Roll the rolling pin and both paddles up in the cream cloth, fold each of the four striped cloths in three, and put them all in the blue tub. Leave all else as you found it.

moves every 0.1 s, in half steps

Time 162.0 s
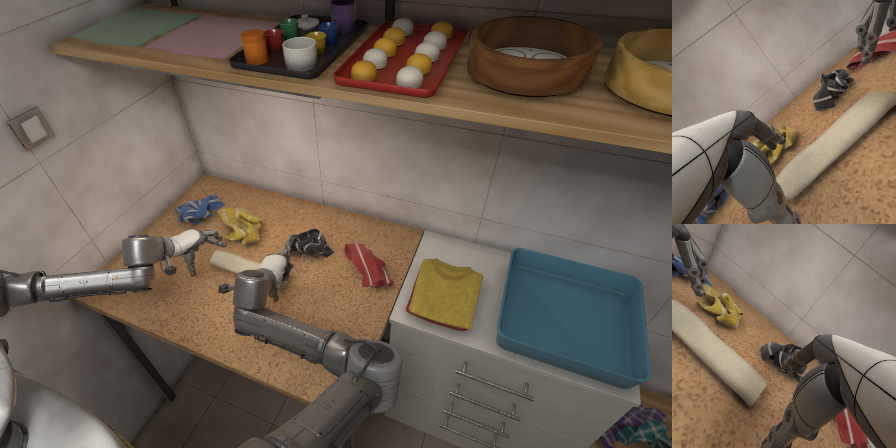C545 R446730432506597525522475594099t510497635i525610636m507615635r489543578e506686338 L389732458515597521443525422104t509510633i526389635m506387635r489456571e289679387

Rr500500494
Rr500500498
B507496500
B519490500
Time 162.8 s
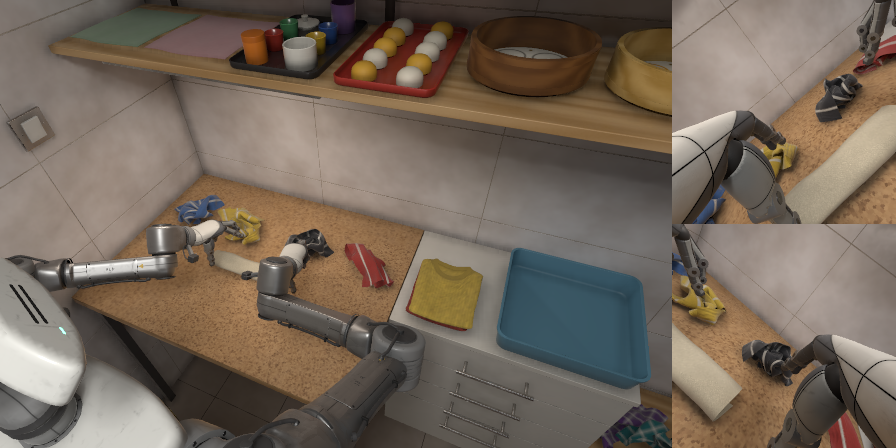C545 R461730443506597525522475594104t509490633i525608636m507613635r489543572e521686349 L404732469515597520443525422104t509510633i526389635m506387635r489456571e304679399

B537481500
L493494492500500500500 B527486500
B514492500
hold
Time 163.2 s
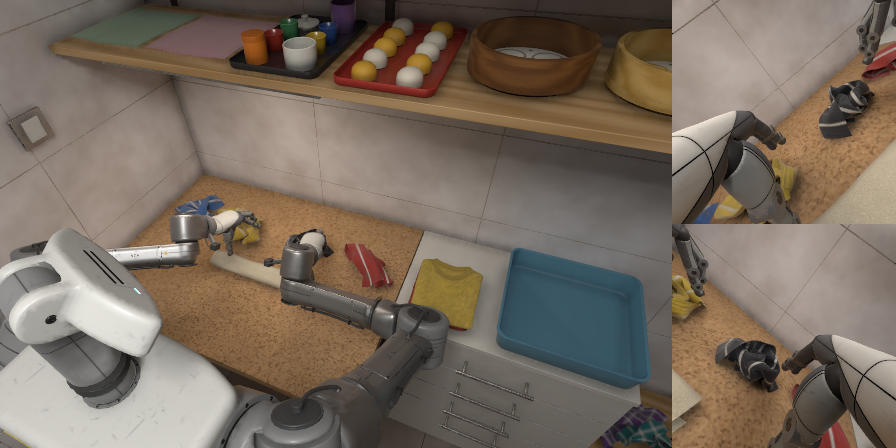C545 R471730452506597525522475594104t509490633i525608636m507613635r489543572e531686357 L414732478515597520443525422104t509510633i526389635m506387635r489456571e313678407

hold
hold
hold
hold
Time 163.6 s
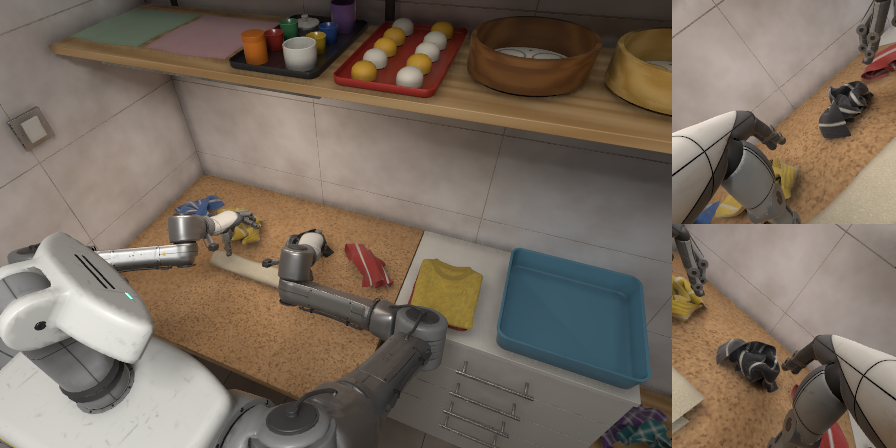C545 R470729450506597525522474594104t509490633i525608636m507613635r489543572e531686357 L413732477515597520443525422104t509510633i526389635m506387635r489456571e314679406

hold
hold
hold
hold
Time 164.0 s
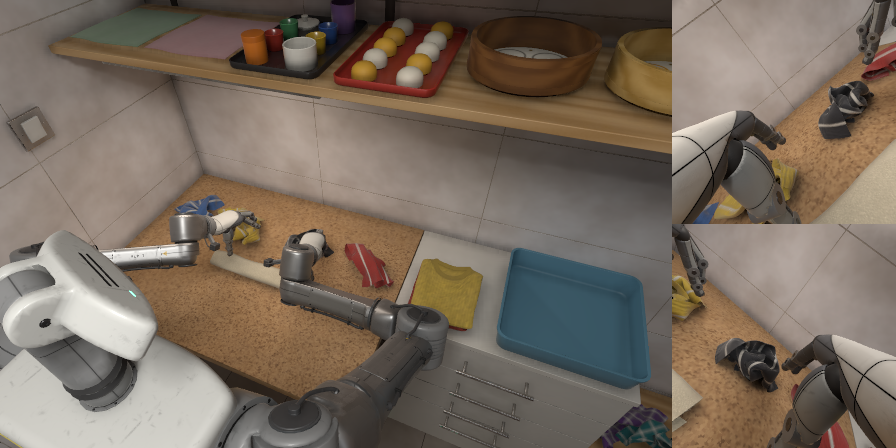C545 R471730451506597525522475594104t509490633i525608636m507613635r489543572e531686357 L414732477515597520443525422104t509510633i526389635m506387635r489456571e314679407

hold
R515496489t501505501i501503499m500497500 L512496489498500501500t501496501i500501500m500503500
R529492479498502501500t501509501i501499499m500494500 L524494477497500502500t501492501i500504500m500506500
R545488465497504502500t502511501i501496499m500491500 L536490466494500506500t502490501i500507500m500509501
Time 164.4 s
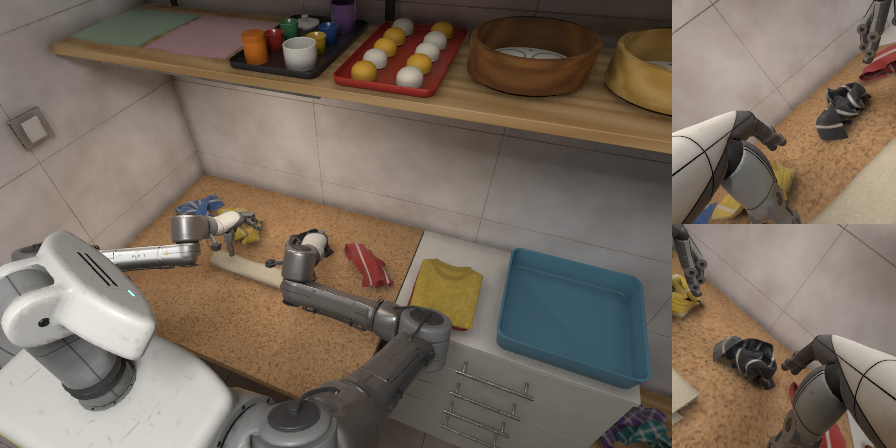C545 R473729449506597524522475594097t509495634i525606637m507610635r489543572e534686355 L416732475514597519443524421098t509506634i525394637m506390635r489456571e315679407

R555486460494504501500t502511500i500494499m500490500e545486470 L545490458492500507500t502490500i500506499m500511500
R562484456494504501500t502510500m500489500e551480464 L555490455491500508500t502491500m500511500
R567484453494504501500t502510500i500495499m500489500e552480459 L558492453491500508500t502491500i500505499m500511500
R569484452494506501500t502510500i500493499m500489500e552480454 L563492453491500508500t502490500i500507500m500511500
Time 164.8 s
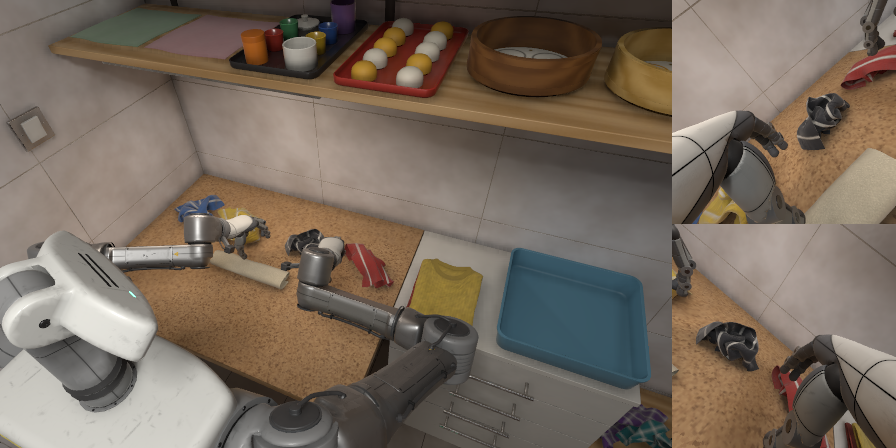C545 R486726440505598520526479594074t512508634i525599636m507596635r489543572e544683347 L426730467509599513442516420076t511494634i525401636m506403635r489456571e322680412

R567484453494506501500t502511500i500491500m500489500e550480454 L564494455492500507500t502490500i500509500m500511500
R566486454494506501500t501509500i500490500m500489500e547478453 L566494458492502507500t502490500i500510500m500511500
R565486456494504501500t500502500i500489500m500495500e544478452 L567494460492502507500t501491500i500510500m500505500
R564486459496504500500t500502500i500495500m500495500e541476451 L569494463493500504500t500498500i500511500m500505500
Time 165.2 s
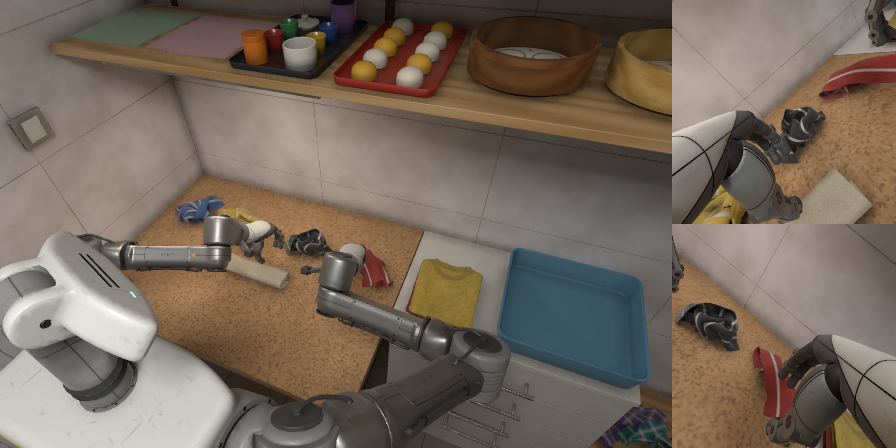C545 R498724432505598517529482594052t513519634i525589635m507584635r489543572e554679337 L438730459505600508441510420053t513483634i525411636m506416635r489456571e334683417

R562486460497506502500t500502500i500496500m500498500e539476451 L569496463495500503500t500498500i500505500m500504500
R562488463497506502500t500501500i500499500m500499500r500500499e535476452 L570498465495500503500t500498500i500504500
R560488464497506502500t500507499i500495499m500496499r500500498e532476454 L572500468496500505500t500495499i500502499m500502499r500500499
R558488465496506500500t500501500i500498500m500499500r501500500 L575500474498498504500t500500499i500502500m501500500r500501500
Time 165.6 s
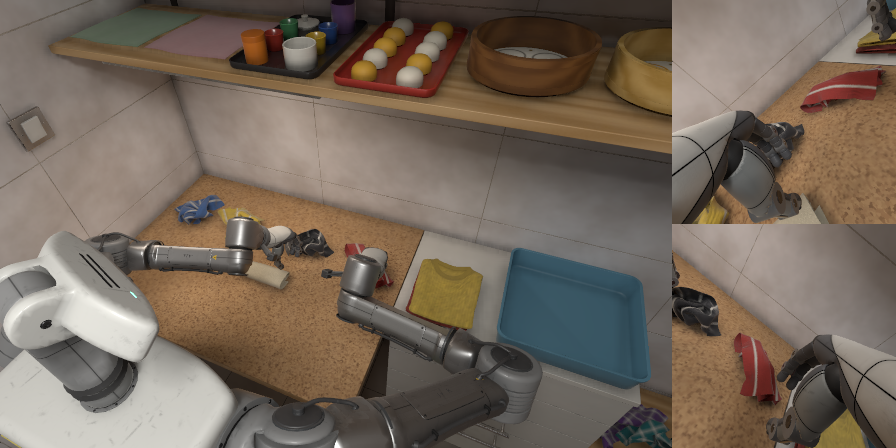C545 R512721423504599514533485593045t514521634i525583635m507581635r489543571e562674326 L454730451502600503441504419042t514479634i525420636m506420635r489456571e349686421

R556488466496506500500t500504500i500498500m500498500r501500500 L578502476497498502500t500499500i500502500m500501500r500501500
R555486467496506500500t500498501m500502501r500500501 L579502478497496502500i501500500m500500501r500500501
R553486468498506501500t500498500 L580504482498496501500e588506505
R554488469498506501500 L581506484498496501500i500499500e589502503
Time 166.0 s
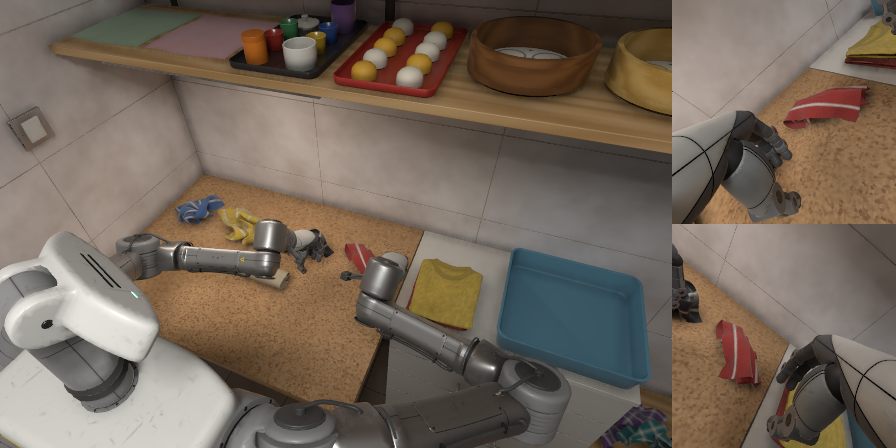C545 R524719417504599511537488592043t514522634i525581635m507581636r489543571e567669316 L471731447500600501443501418041t514478634i526421635m507420636r489457572e367689422

R552490470498506501500 L582506486498496501500e590502497
R550490471497506499500 L582508486498496501500e590504493
R550492471497504499500 L580510487500494500500e587504487
R551494473498502501500 L576510489500494500500
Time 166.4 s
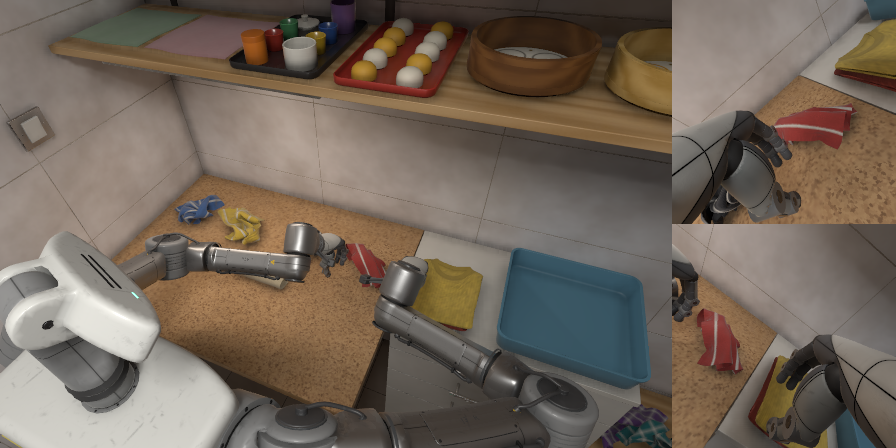C545 R535718411504599510541489591045t514520634i525581635m507581636r489543571e571664307 L488733444499600499446499416041t514478634i525420635m507420636r489457572e385689421

R551494473498502501500 L573512491
R547496473 L566518490501496497500
R543496478e509474467 L557522491501496497500
R534498483 L544522493
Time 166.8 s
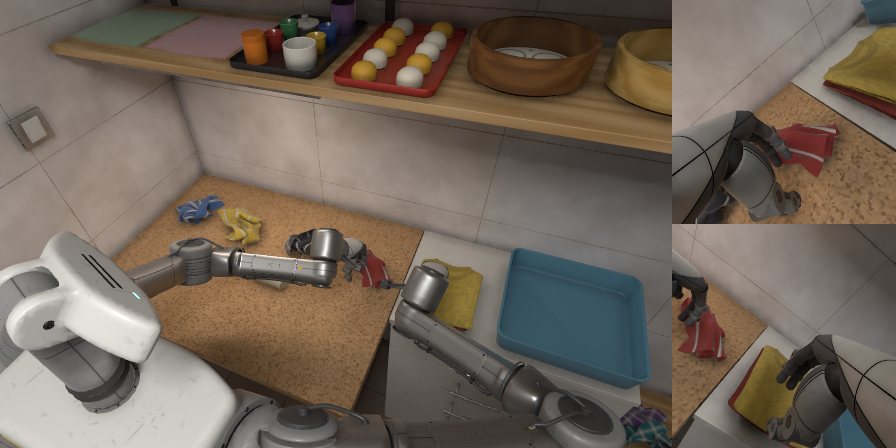C545 R546717406504600509541490590045t514520634i525581635m507581636r489543571e573658298 L503737442499600499449498414041t514478634i525420635m507420636r489457572e400690417

R524496486 L530518497502498499500
R511498491 L515510498
L503502498
hold
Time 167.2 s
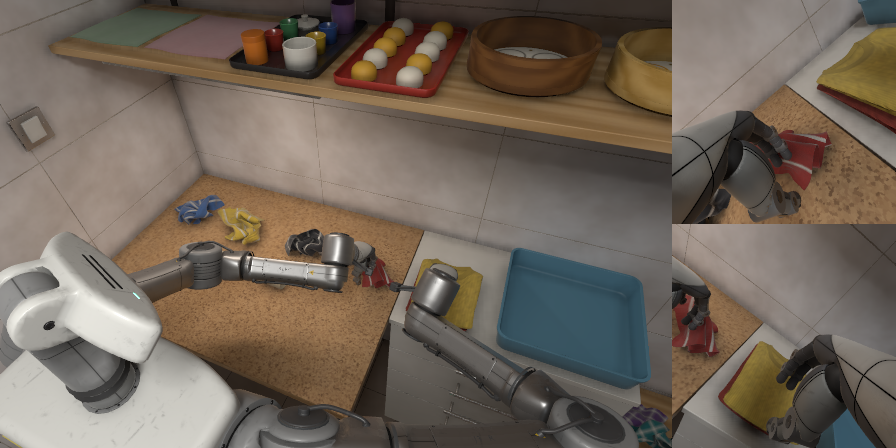C545 R549717404504600509541490590045t514520634i525581635m507581636r489543571e574656295 L507739442499600499449499414041t514478634i525420635m507420636r489457572e405690415

hold
hold
hold
R494498501 L496498500
hold
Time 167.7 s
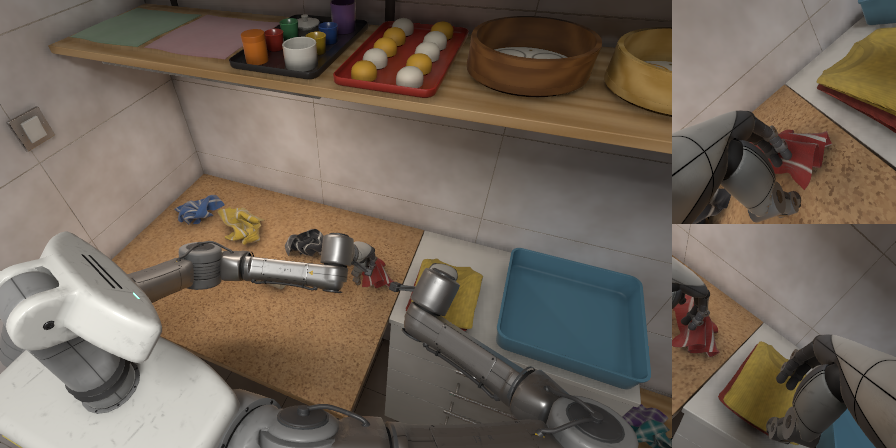C545 R549717404504600509542490590045t514520634i525581635m507581636r489543571e574657296 L507740442499600499449499414041t514478634i525420635m507420636r489457572e405691415

hold
hold
L496502498
L496506498
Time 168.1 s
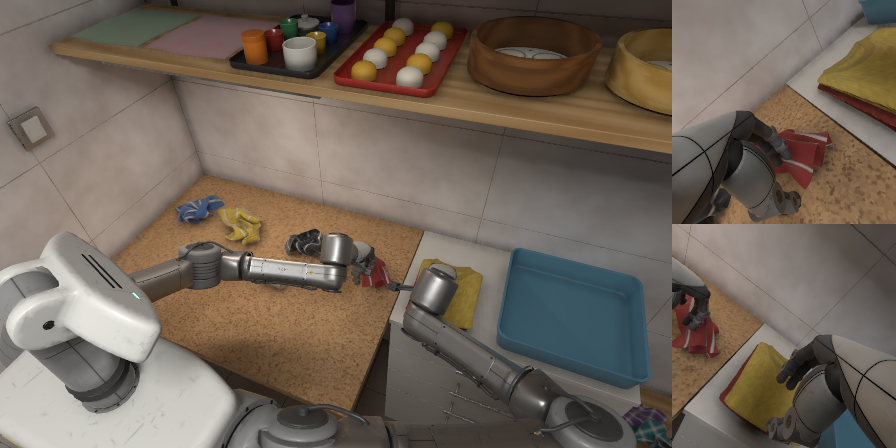C545 R549717404504600509542490590045t514520634i525581635m507581636r489543571e574657296 L507740442499600499449499414041t514478634i525420635m507420636r489457572e404691415

L495512498
L495516498
L495518496
L495518496e502502496
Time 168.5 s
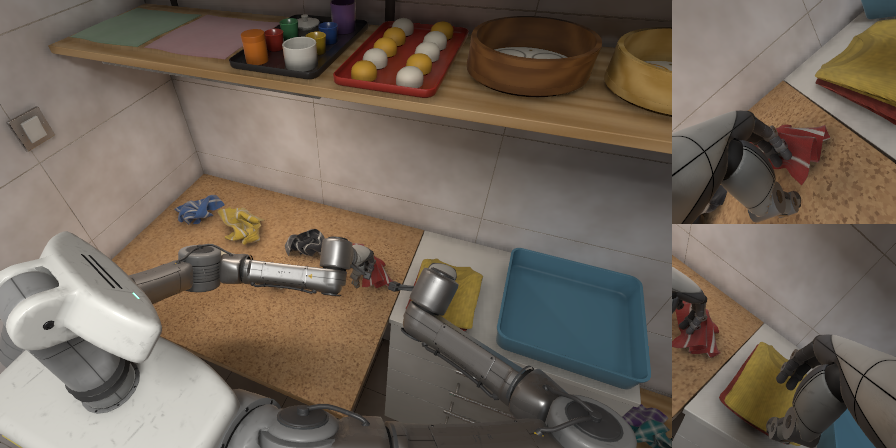C545 R549717404504600509542490590045t514520634i525581635m507581636r489543571e574657296 L506743442499600499449499414041t514478634i525420635m507420636r489457572e404693414

L496518498
L495516498
L495514498
L496510498499500498500
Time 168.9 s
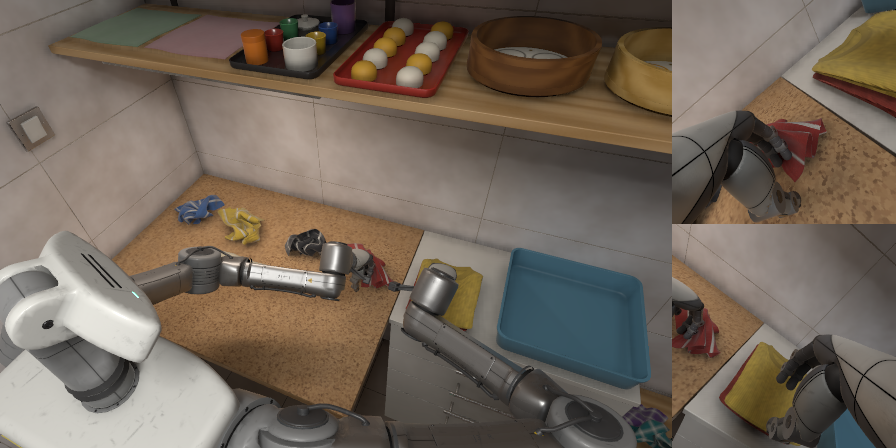C545 R549717404504600509542490590045t514520634i525581635m507581636r489543571e574657296 L506747441499600499449499414041t514478634i525420635m507420636r489457572e403693413

hold
hold
Lm500500499
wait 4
L497498499
L497500499
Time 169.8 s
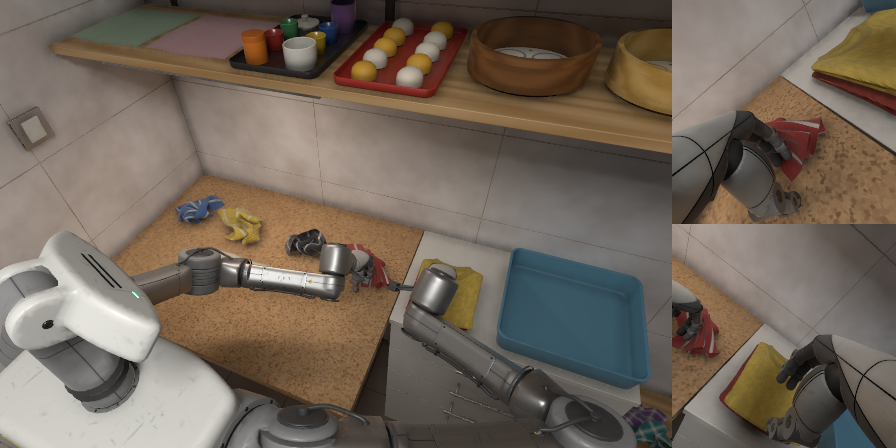C545 R549717404504600509542490590045t514520634i525581635m507581636r489543571e574657296 L506748441500600499449499414041t514478634i525420635m507420635r489457572e403694413

L497504499
L497506499
L497506499
hold
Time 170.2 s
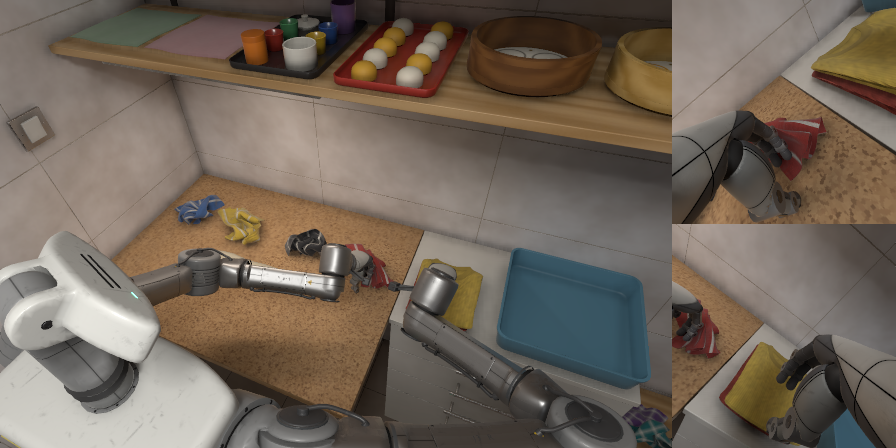C545 R549717404504600509542490590045t514520634i525581635m507581636r489543571e574657296 L506748441500600499449499414041t514478634i525420635m507421635r489457572e403694412

hold
hold
Lt500497500i500503500m500502500
L498506501t501495500i500504500m500504500
L499506503i500504500
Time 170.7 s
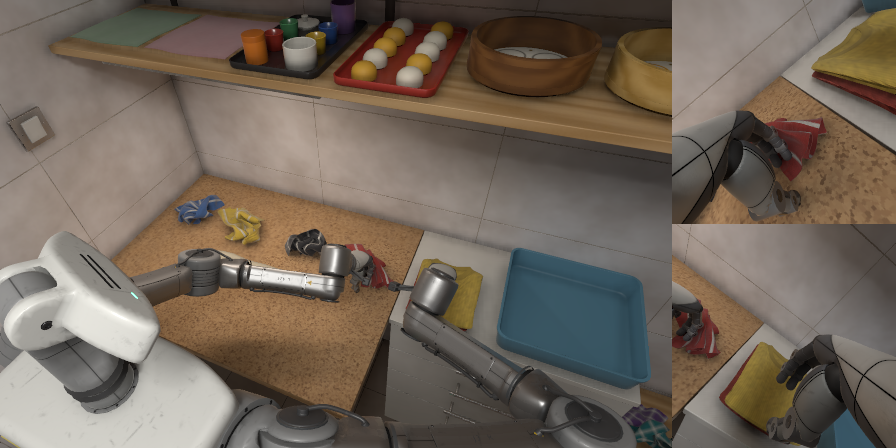C545 R549717404504600509542490590045t514520634i525581635m507581636r489543571e574657296 L506749442500600500449500414037t514475634i525422635m507422635r489457572e403694412

L500504504t501496500i500504500m500504500
L500504504t501497500i500504500m500504500
L500504504t501497500i500504500
L499504503t501497500i500503500m500504500
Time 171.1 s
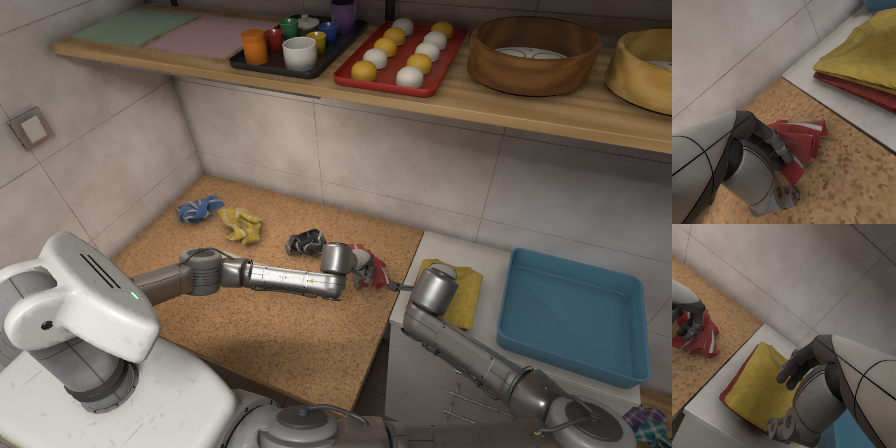C545 R549717404504600509542490590045t514520634i525581635m507581636r489543571e574657296 L507749443500600499449500414027t515471634i525427635m506428635r489457572e404694412

L499504503t501497501i500503501m500503501
L499504503t501497500i500503501m500503501
L500504504t501496500i500503501m500504501
L500506504t501494500i500505500m500505500
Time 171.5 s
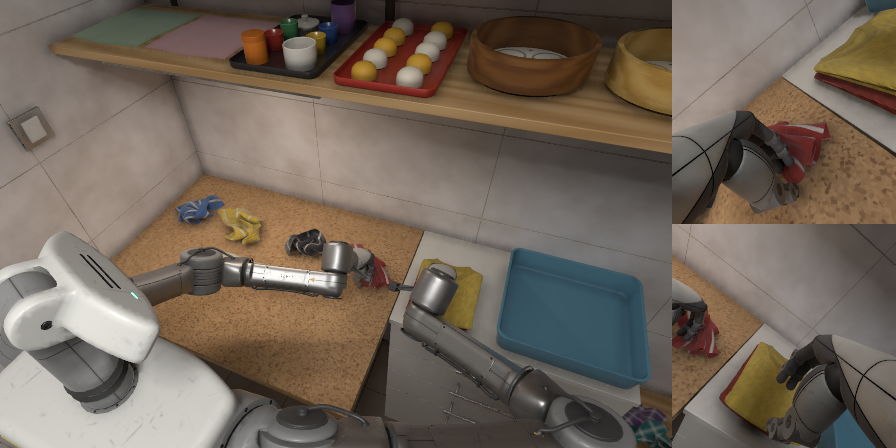C545 R549717404504600509541490590045t514520634i525581635m507581636r489543571e574657296 L507748444500600499449500414019t516468634i525432635m506432635r489457572e405693412

L500506504i500505500m500505500
L500506504t501495500i500505500m500505500
L499506503t501495500i500505500m500505500
L499506503t501493499i500505500m500505500
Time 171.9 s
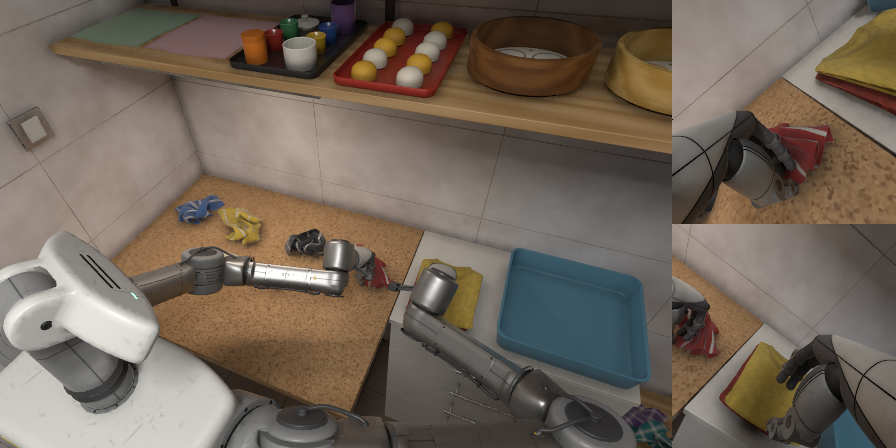C545 R549717404504600509542490590045t514520634i525581635m507581636r489543571e574657296 L508748445500600499449499414010t516464635i525438636m506438635r489457572e406693412

L500506504t501493499i500505500m500505500
Lt501493500i500506500m500505500
L497504499i500505500m500505500
Lt501494500i500506500m500505500
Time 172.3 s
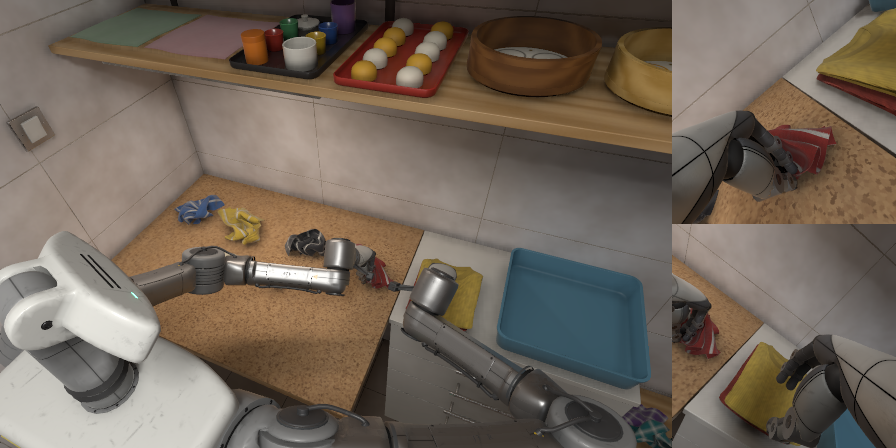C545 R549717404504600509542490590045t514520634i525581635m507581636r489543571e574657296 L509748446500600499449499414000t517458635i525443636m506443636r489457572e406692412

Lt501492499i500506498m500501499
L496506498t501489497m500505498r500500499
Lt502482494i498507497m500508496r500500497
Lt503477492i497509497m499510496
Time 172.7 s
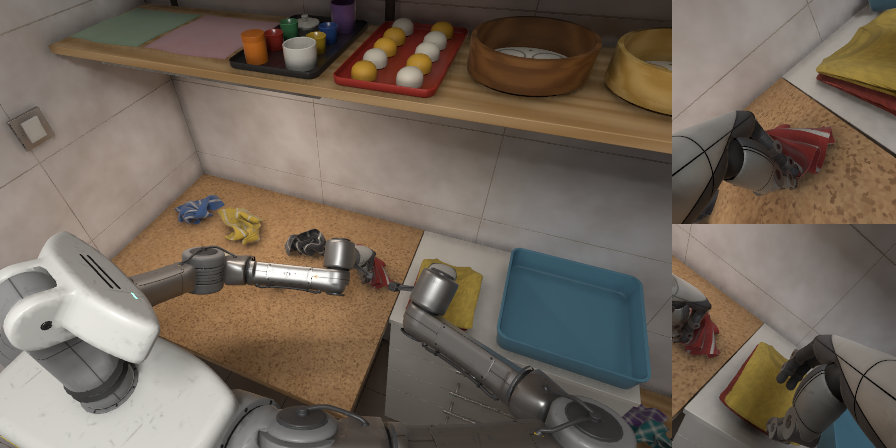C545 R549717404504600509542490590045t514520634i525581635m507581636r489543571e574657296 L508748446500600499449499414000t517457636i526447635m507447635r489457571e407692412

Lt503477491r500500497
Lt503477491r500500497
Lt502479492i497509496r500500497
L497498499t502481492r500500497
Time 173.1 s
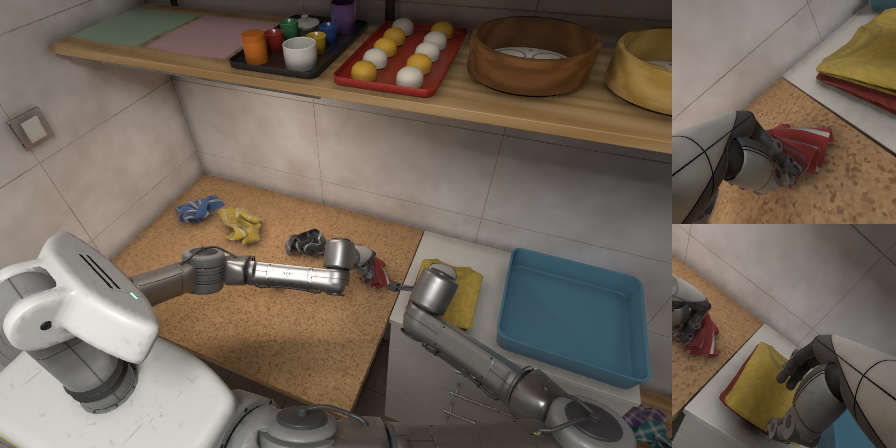C545 R549717404504600509542490590045t514520634i525581635m507581636r489543571e574657296 L508748446500600499449499414000t518453635i526447635m506449634r489457567e407692412

Lt502481493r500499497
L498496501t502482493r500499497
L496488500t502482493r500499497
L494480501t502482493r500499497
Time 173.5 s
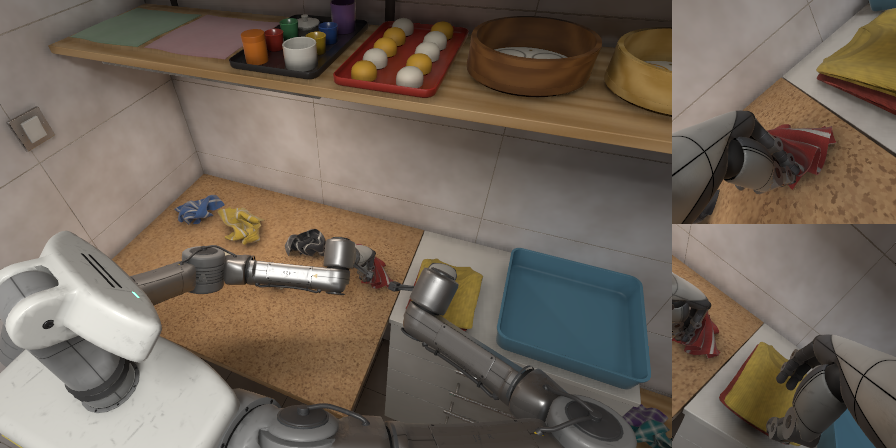C545 R549717404504600509542490590045t514520634i525581635m507581636r489543571e574657296 L508748446500600499449499414000t518451634i527446636m506450634r489455563e406692413

L491476500t502483493
L489474501t502483493r500499498
L488472502t502483493r500498499
L487470501t502483493r500499499
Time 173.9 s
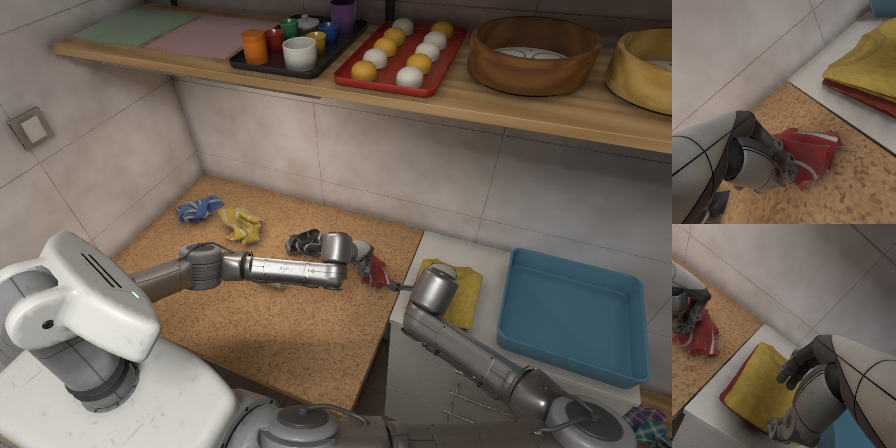C545 R549717404504600509542490590045t514520634i525581635m507581636r489543571e574657296 L507743447500600499449499414000t518451634i528445636m506450634r489454560e404691414

L481470499t502483493
L477470497502500499500t499503500i498500499m501495501r500501502
L472468495r500502506
L469466494503502498500r500502508
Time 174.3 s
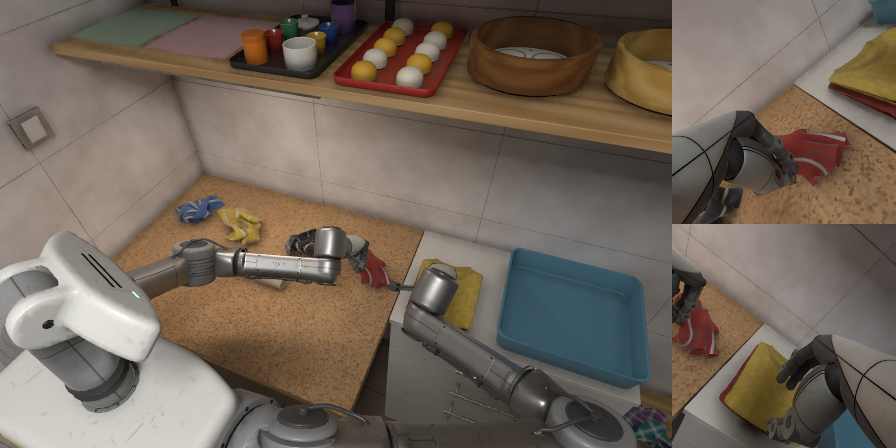C545 R549717404504600509542490590045t514520634i525581635m507581636r489543571e574657296 L503737446500600500449500414000t518453634i527444636m506448634r489455562e400690417

L466464492t500498499i499503499m500499500e468490516
L460464490503502498500t500497499i499504499e464490518
L456462488503502498500m500499501r500500499
L454462487503502498500i499503499
